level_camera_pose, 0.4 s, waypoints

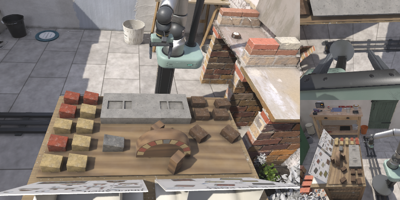R 95 620 972, 0 100 0, -99 0 -11, 91. Base. Camera 858, 5 70 71, 100 -7 0
R524655493500600500401500489091 B500500500

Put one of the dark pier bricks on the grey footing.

R555666481500600500401500485091
